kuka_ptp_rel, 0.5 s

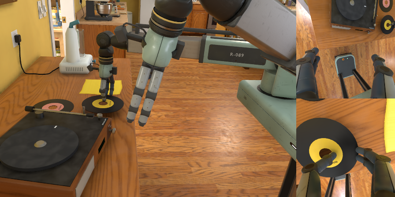R joints 19 90 255 0 -89 85, 692 -387 56, 1 0 -100, -24 -97 0, 48, tips 0 -31 146, 12 33 146, -12 34 146. L joints 9 116 120 18 -106 77, 577 180 314, 20 -28 -94, -20 -95 24, 126, tips 0 75 145, 12 -74 147, -12 -74 147. Torso joints 702. Camera 619 679 532, -9 -90 -42, -100 8 5

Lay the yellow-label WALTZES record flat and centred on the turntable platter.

R: PTP_REL {A1 -4.79, A2 6.99, A3 -6.7, A4 1.23, A5 -4.50, A6 14.45}
R: GRIP(32.8)
